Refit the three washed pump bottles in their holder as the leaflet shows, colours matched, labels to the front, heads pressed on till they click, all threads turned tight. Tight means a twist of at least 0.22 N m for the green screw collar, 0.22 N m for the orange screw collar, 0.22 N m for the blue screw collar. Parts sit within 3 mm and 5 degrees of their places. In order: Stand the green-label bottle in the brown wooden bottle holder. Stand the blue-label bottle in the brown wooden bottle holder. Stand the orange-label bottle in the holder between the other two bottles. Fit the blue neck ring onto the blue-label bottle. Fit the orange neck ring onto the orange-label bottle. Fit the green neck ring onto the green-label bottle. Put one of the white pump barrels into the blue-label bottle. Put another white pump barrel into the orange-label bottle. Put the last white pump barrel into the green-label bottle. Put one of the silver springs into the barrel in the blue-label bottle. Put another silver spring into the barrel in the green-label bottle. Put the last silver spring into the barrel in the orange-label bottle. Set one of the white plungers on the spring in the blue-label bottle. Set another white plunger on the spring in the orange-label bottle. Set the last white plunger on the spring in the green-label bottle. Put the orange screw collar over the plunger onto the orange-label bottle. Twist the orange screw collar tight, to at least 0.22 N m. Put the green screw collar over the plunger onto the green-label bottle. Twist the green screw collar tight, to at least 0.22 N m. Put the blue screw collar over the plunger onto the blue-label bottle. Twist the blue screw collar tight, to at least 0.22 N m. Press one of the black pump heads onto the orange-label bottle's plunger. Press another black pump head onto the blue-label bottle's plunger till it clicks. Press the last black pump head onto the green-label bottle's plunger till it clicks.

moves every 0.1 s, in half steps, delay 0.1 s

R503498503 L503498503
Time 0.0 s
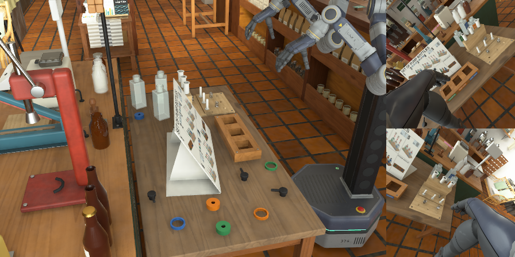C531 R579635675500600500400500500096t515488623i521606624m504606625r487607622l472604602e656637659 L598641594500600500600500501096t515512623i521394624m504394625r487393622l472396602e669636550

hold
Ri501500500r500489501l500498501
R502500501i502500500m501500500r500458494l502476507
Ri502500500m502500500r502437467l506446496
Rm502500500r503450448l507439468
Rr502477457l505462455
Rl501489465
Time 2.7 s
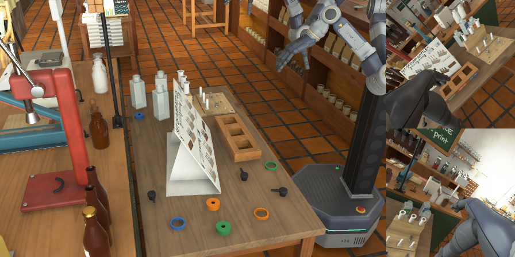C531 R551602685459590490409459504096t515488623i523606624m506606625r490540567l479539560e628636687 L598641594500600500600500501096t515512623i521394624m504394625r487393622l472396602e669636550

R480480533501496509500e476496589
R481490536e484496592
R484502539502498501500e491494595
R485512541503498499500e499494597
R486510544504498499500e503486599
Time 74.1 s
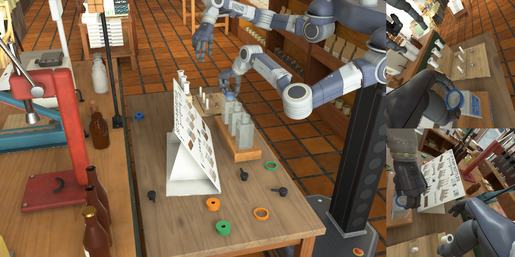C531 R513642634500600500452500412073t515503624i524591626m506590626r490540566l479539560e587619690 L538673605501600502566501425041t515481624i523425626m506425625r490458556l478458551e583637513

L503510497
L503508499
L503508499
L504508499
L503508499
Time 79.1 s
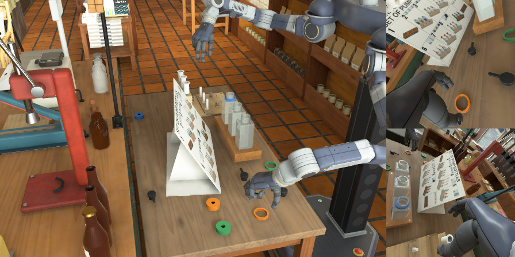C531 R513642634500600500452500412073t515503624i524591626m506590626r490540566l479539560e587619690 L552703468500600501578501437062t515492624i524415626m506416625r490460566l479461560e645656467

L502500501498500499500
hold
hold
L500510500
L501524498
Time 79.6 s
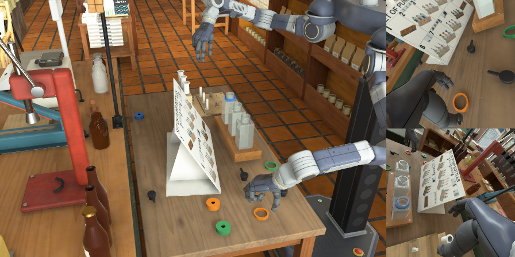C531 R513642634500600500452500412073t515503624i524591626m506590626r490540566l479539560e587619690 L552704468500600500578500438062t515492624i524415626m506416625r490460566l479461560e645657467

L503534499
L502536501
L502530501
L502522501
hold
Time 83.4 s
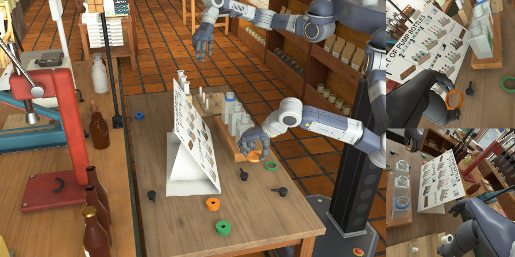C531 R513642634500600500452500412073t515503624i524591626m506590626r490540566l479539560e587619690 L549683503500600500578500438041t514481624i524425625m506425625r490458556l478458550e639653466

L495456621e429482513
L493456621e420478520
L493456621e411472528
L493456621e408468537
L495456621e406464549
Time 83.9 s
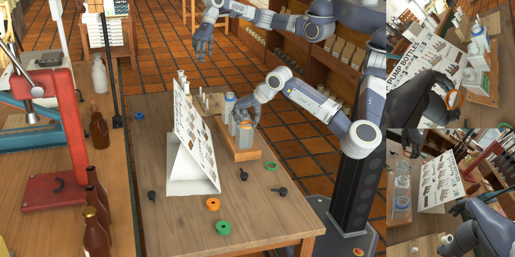C531 R513642634500600500452500412073t515503624i524591626m506590626r490540566l479539560e587619690 L547670541500600500578500438041t514481624i524425625m506425625r490457556l478458550e619647470

L495456619e408462560
L493458614e414462567
L495464609e426464571
L497482590e445476563
L497508567
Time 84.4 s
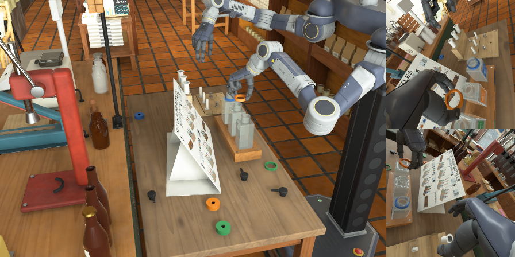C531 R513642634500600500452500412073t515503624i524591626m506590626r490540566l479539560e587619690 L544659573500600500578500438041t514481624i524425625m506425625r490457556l478458550e595637487

L500532542
L501546520
L502538505
L503518499
L503502499
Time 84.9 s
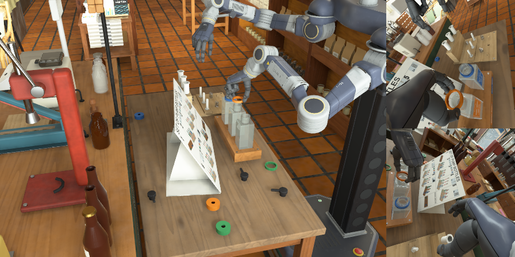C531 R513642634500600500452500412073t515503624i524591626m506590626r490540566l479539560e587619690 L544667581500600500578500438041t514481624i524425625m506425625r490457556l478458550e591639495

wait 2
Lt502486498i499508499
hold
L503498497
L503498497
Lt501490498i499505499m500504499
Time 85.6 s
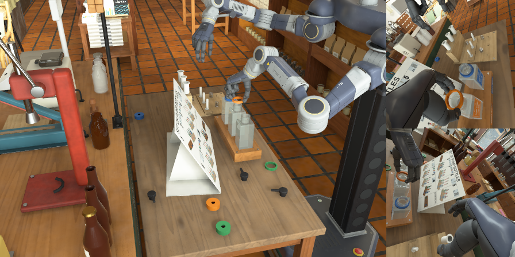C531 R513642634500600500452500412073t515503624i524591626m506590626r490540566l479539560e587619690 L544667581500600500578500438041t515481624i524425626m506425625r490457556l478458550e591640494

hold
hold
L503500497t501488498i499506499m500505499
L506500496t501487498i499507499m500506499
L506502496503500499500t501485498i499508499
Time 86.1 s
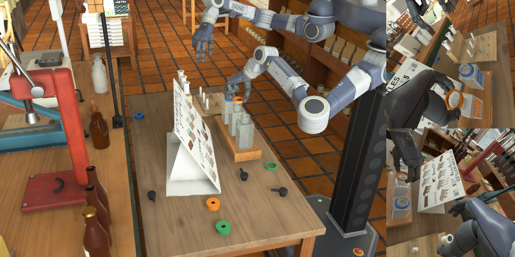C531 R513642634500600500452500412073t515503624i524591626m506590626r490540566l479539560e587619690 L544667581500600500578500438041t515481624i524425625m506425625r490457556l478458550e591640494

L503504497
L503504499
L503506499t501488498i499507499
L503510499t501491499i499506499m500505499
L503510497
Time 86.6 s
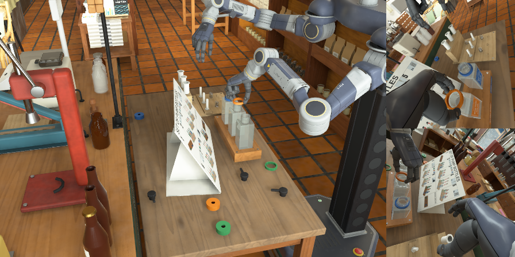C531 R513642634500600500452500412073t515503624i524591626m506590626r490540566l479539560e587619690 L544669581501600501578500438041t515481624i523425626m506425626r490457556l478458550e592641494

L503510497
L503510499t500490498m500504499
L503510499
L503514499t500487498m500504499
L501498498t501486498i500506499m500505499
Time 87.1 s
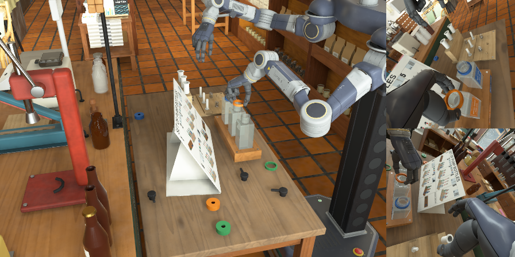C531 R513642634500600500452500412073t515503624i524591626m506590626r490540566l479539560e587619690 L544671581500600501578501438042t515482624i523426625m506426625r490457556l478458550e593643494

Lt501485498
hold
Li499507499m500506498
hold
hold
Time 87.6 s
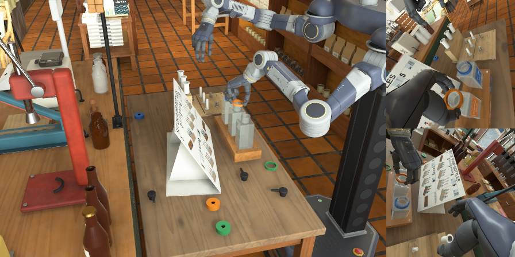C531 R513642634500600500452500412073t515503624i524591626m506590626r490540566l479539560e587619690 L544671581501600501578500438041t515481625i524425625m506425625r490457556l478458550e593643494

L503488497t500490498i499506499m500505499
L503480497t501489498
L503478499t501487498i499507499m500506499
L504480499t501485497i499508499m500507498
L503486499
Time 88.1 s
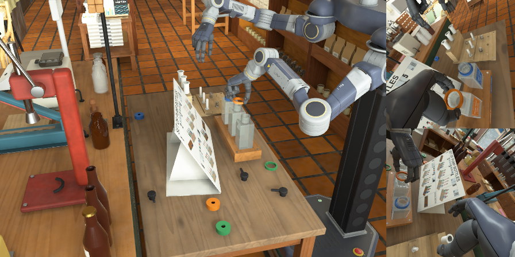C531 R513642634500600500452500412073t515503624i524591626m506590626r490540566l479539560e587619690 L544669580501600501578500438042t515481624i523425625m506425625r490457556l478458550e592641494

L503494499
hold
hold
L501502498500500494500
L501504498500500487500
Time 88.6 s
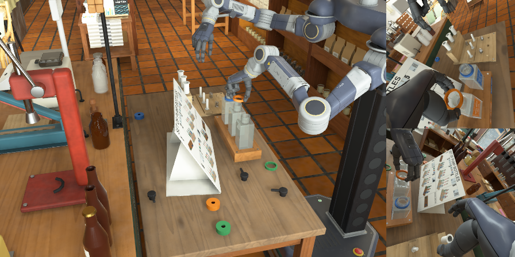C531 R513642634500600500452500412073t515503624i524591626m506590626r490540566l479539560e587619690 L544667581501600501578500438041t515481624i523425625m506425625r490457556l478458550e592640494

L501504498502500484500
L501504498503500486500
L501502498503500492500
L503500497
hold
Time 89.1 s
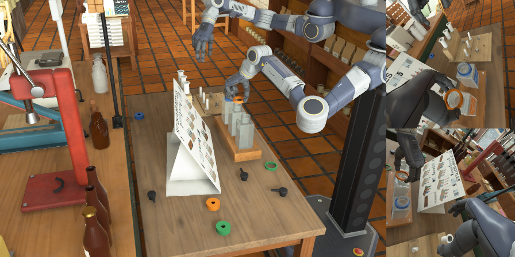C531 R513642634500600500452500412073t515503624i524591626m506590626r490540566l479539560e587619690 L544668581513599503578492438041t515481624i523425625m506425625r490457556l478458550e591640496

hold
hold
L498500499
L494502498
L497502497
L501504498
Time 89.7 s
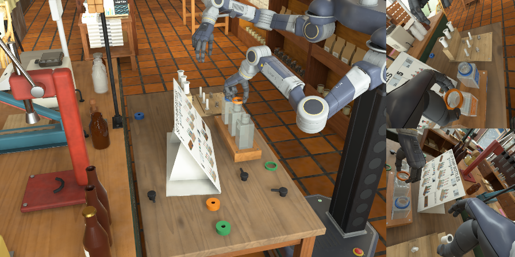C531 R513642634500600500452500412073t515503624i524591626m506590626r490540566l479539560e587619690 L543668580512599503578492438041t515481624i523425625m506425625r490457556l478458550e591640496

L503506499
L504508499
L503510499
L503510499
L503510499
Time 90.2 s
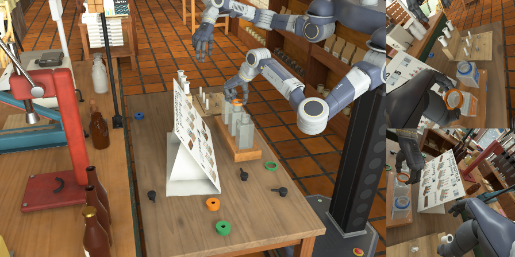C531 R513642634500600500452500412073t515503624i524591626m506590626r490540566l479539560e587619690 L543670580512599503578492438041t515481624i523425625m506425625r490457556l478458550e591642496

L503510499
L503510497e501500496
L503510497
L503508499
L503510499
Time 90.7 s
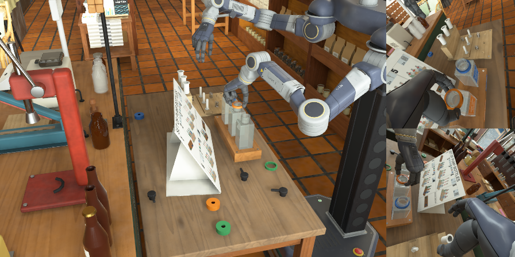C531 R513642634500600500452500412073t515503624i524591626m506590626r490540566l479539560e587619690 L543674580512599503578492438041t515481624i523425625m506425625r490457556l478458550e592643495

L503510499
L503510499
L503510499
L503510497
hold
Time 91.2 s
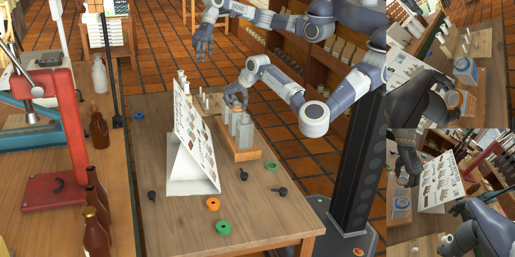C531 R513642634500600500452500412073t515503624i524591626m506590626r490540566l479539560e587619690 L543676581512599503578492438041t515481624i523425625m506425625r490457556l478458550e593644495

L503498499
hold
hold
hold
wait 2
Rt500504500i500496500m500496500 L503500497t500489498i500506499m500505499
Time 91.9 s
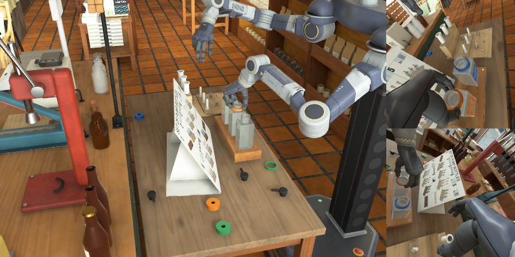C531 R513642634500600500452500412073t515503624i524591626m506590626r490540566l479539560e587619690 L543676581512599503578492438041t515481624i523425625m506425625r490457556l478458550e593645496

Rt500505500m500495500 L501502496t500496500i500502500m500502500
Ri500496500 Lt500501500i500499500m500499500
Ri499499500m500499500 Lt500502500i500498500m500498500
Rt500507500i499496500m500497499r500501498l500500499 L503500499t500503500i500496500m500496500
R504500495t500502500i500499500m500498500r500501500l501500500 L503494499t500504500i500495500m500495500
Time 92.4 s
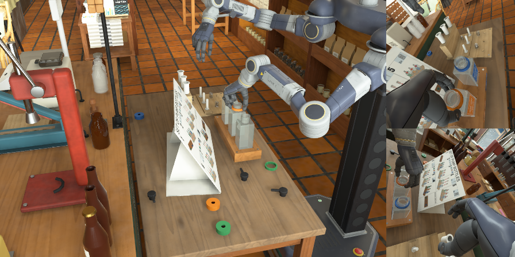C531 R513642634500600500452500412063t515508624i524586626m506586626r490540566l479539560e587619690 L543677580512599503578492438045t514484624i524423626m507424625r490457556l478458550e593645495

R514504479t500507500i500496500m500496500r500500499l500500499 L503474499t501506500i500494500m500492501r500502504l500502504
R526512458500498500500t500498500i500501500m500501500r500500501l500500501 L503452497t501504500m500495501r500501503l500501503
R540518436i500501500 L504446489499500502500r500502507l501502506
R549524418500498500500t500496500e494512494 L503454474r500501504l501501503
R556530403500496500500e492508493 L502474448501500503500l500500502
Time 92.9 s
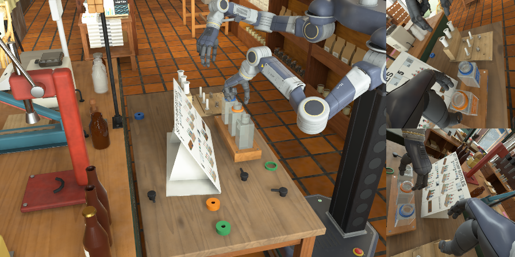C531 R519646624500600500453500412060t515510625i524585626m506585625r490540566l478539560e587622690 L543667579511599502578492438057t515489624i524417626m507417626r490459561l478460555e591641495

R561532396500494500500 L501494422501500504500r500500502l500500502
R561532395 L501508398499500504500r500500502e553516436
R561532395500496500500 L500512381499500504500r500500502e565518432
R563532397499496502500 L501512373499500504500r500500502l500500502e572520437
R563534397499496502500 L500512370498500506500r500500502e573520444
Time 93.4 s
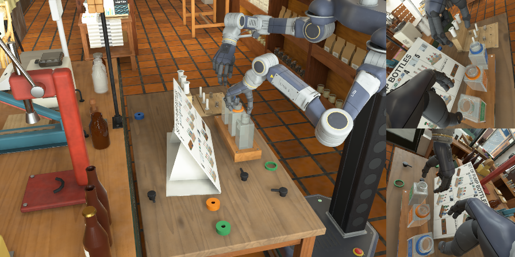C531 R535655595500600500457500410061t515509625i524585626m506585625r490541566l478539560e582624686 L543667553508600502578495438058t515489624i524417626m507417626r490460564l478460558e603643481

R563534397500496500500 L500512370498500506500e572516454
R561532396498496499500 L499512372499500504500l501500501e569514463
R560532398498496499500 L499512374499500504500e562510469
R560534398500496500500 L498512380498500506500e553508477
R560532398499496502500 L500516400e541510485
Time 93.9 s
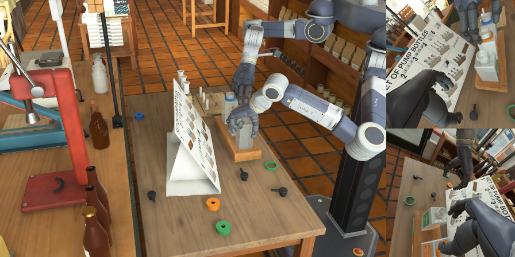C531 R552665567500600500461500408061t515509625i524585626m506585625r490541566l478539560e569625670 L542671517503600501578499438058t515489624i524417626m507417626r490460566l479461560e623648468

R560534398499496502500 L502524424499500504500e530512494
R558546404498496499500 L502534454e523516502
R555558411498496499500 L501540479499500502500e517518506
R547576423500496500500 L501526496
R539590440500496500500 L501508503
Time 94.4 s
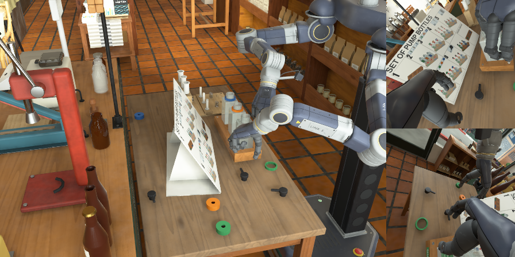C531 R567678539500600500464500407061t515509625i524585626m506585625r490541566l478539560e559629644 L542679502500600501578501438058t515489624i524417626m507417626r490460566l479461560e632652467

R527594461497496501500
R516592478497496501500e516548478
R507576492
R503554499500498500500
R502526501
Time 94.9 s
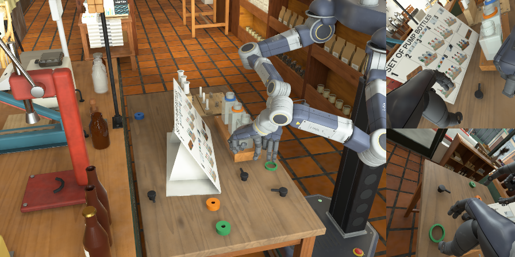C531 R572701531500600500467500405061t515509625i524585626m506585625r490541566l478539560e562642632 L542680502500600501578500438058t515489624i524417626m507417626r490460566l479461560e632652467

R501506503
hold
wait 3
R501498504
L501498504
R501500504
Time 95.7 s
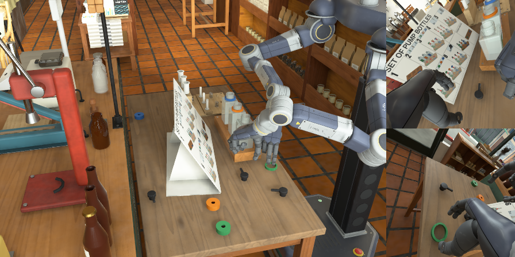C531 R572704531500600501468501405061t515509625i524585626m506585625r490541566l478539560e563644632 L542680502500600501578500438058t515489624i524417626m507417626r490460566l479461560e632652467

hold
hold
hold
R501512503
R503526503
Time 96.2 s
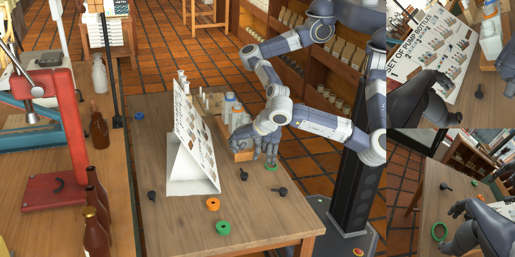C531 R572704531500600501468500405061t515509625i524585626m506585625r490541566l478539560e563644633 L541680502500600501578500438058t515489624i524417626m507417626r490460566l479461560e632652467

R502534505497500501500
R501534504
R502530505
R501522503e501504496
R501512503e497498497
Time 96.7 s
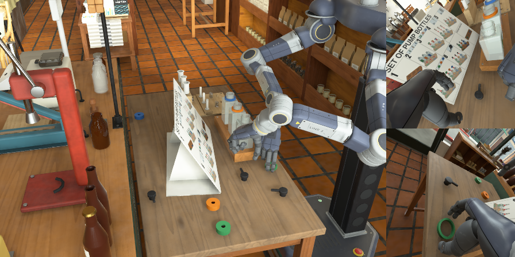C531 R572714532500600500468500405061t515509625i524585626m506585625r490541566l478539560e566649633 L541680502500600501578500438058t515489624i524417626m507417626r490460566l479461560e632652467

R501502503500500500500e499500497
R501500503
hold
Rt500504500i500496500m500496500
Rt500512500i500488500m500488500
Rm500488500
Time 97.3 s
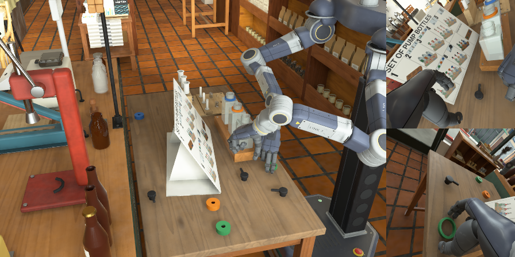C531 R572714532500600500468500405060t515509625i524584626m506584625r490541566l478539560e566649633 L541680502500600501578500438058t515489624i524417626m507417626r490460566l479461560e632653467

Rt500503500i500499500m500499500l500500499
Rt501508499i500498499m500498499r500500498l501500498
Rt501514498i499495499m500495499r500500497l501500497
Rt501515498i499493499m500493499
Rt501514497i499493499m500493498r500500497l501500497
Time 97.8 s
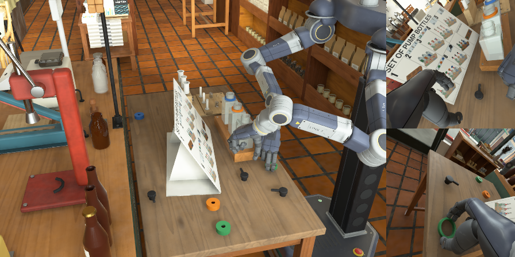C531 R572714532500600500468500405042t515518624i523575625m506575625r490540564l479539558e566649633 L541680502500600501578500438058t515489624i524417626m507417626r490460566l479461560e632653467

Rt501515497i500493499m500492498r500500497
Rl500500498
R502498501r500500497l500500498
R502482501l500500498
R502464501
R501442504r500501498l500501498 L503498503
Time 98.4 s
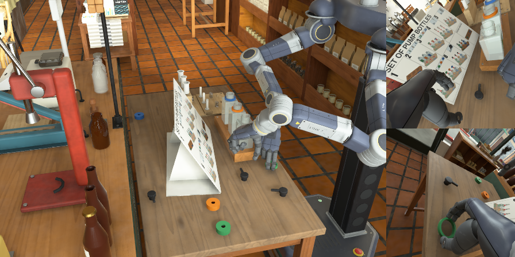C531 R572713532500600500468500405041t515519624i524574625m506575625r491540559l479539554e565649633 L541680502500600501578500438058t515489624i524417626m507417626r490460566l479461560e632653467

R498422506e482458504
R491404512e478444509
R484394520r499501499l500501499e479440518
R474392531e482438532
R464398542e489442543
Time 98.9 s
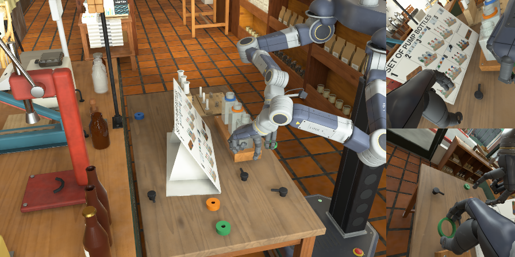C531 R569688535499600500468499405041t515519624i524574625m506575625r490541557l478541552e561637636 L542680502500600501578500438058t515489624i524417626m507417626r490460566l479461560e632653467

R453408553r500501499l500501499e497448556
R447418559
R446434561
R448450556
R458472546
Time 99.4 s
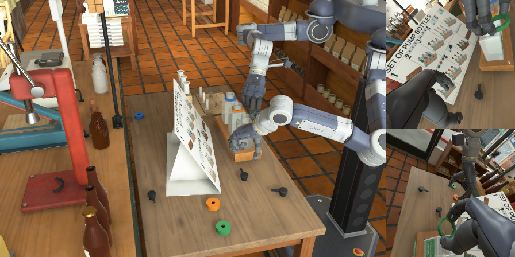C531 R555665550500600499468499405041t515519624i524574625m506575625r490542556l478542551e560624651 L542680502500600501578500438058t515489624i524417626m507417626r490460566l479461560e632653467

R468494535
R481516523e508508518
R491528512e505512508
R498522506e503510503
hold
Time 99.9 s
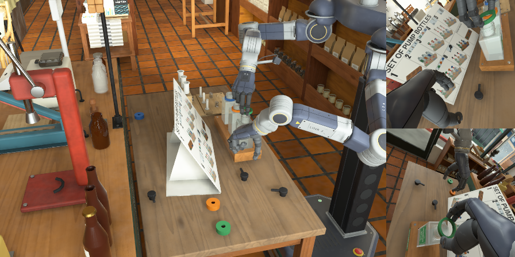C531 R549667556500600500468500405041t515519624i524574625m506575625r490542556l478542551e563625659 L542680502500600501578500438058t515489624i524417626m507417626r490460566l479461560e632653467

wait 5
R502500501
hold
hold
hold
R506500502
R509502505499500502500
R509502505
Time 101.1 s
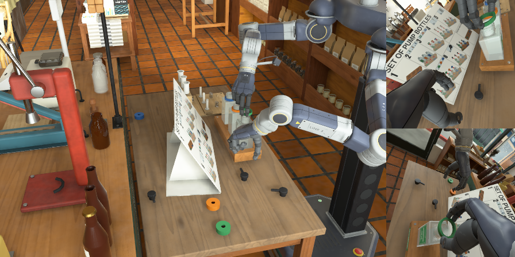C531 R549668556500600500468500405041t515519624i524574625m506575625r490542556l478542551e563625659 L542680502500600501578500438058t515489624i524417626m507417626r490460566l479461560e632653467

R505504504499500502500
R504506501
R502508501
R502508501
R501510503
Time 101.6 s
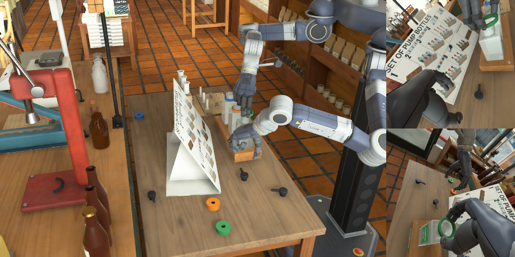C531 R550670557498600499468499405041t515519624i524574625m506575625r490542556l478542551e564626660 L542680502500600501578500438058t515489624i524417626m507417626r490460566l479461560e632653467

R501510503
R501510503
R501512503
R502500501500500500500
hold
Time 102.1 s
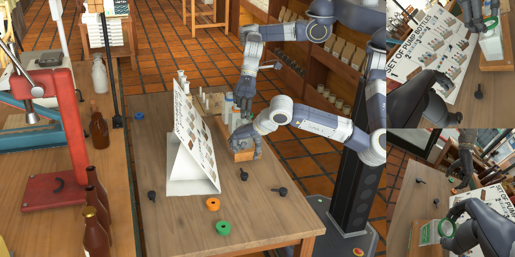C531 R550672557498600499468498405041t516519624i524574625m506574625r490542556l478542551e564628660 L542680502500600501578500438058t515489624i524417626m507417626r490460566l479461560e632652467

hold
hold
R503498503
hold
hold
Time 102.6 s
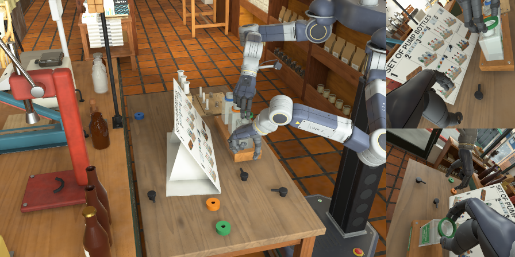C531 R550671557498600499468498405041t516519624i524574625m506575625r490542556l478542551e564628660 L542680502500600501578500438058t515489624i524417626m507417626r490460566l479461560e632653467

R502490501
R502482501
R502480501
R502480501t500514498r500501500
hold
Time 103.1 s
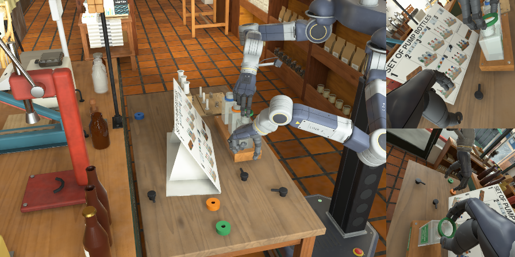C531 R550668557498600499468499405041t516519624i524574625m506575625r490542556l478542551e564627660 L542680502500600501578500438058t515489624i524417626m507417626r490460566l479461560e632653467

R503496503
R503498503
hold
R500498500501500498500
R496500499504500495500
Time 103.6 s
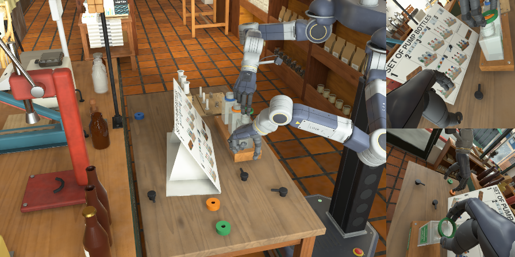C531 R550667557499600499468499405041t515519624i524574625m506575625r490543556l478542551e564626660 L542680502500600501578500438058t515489624i524417626m507417626r490460566l479461560e632653467

R492502497505500493500
R494504498504500495500
R499506502
R501508503
R504508501
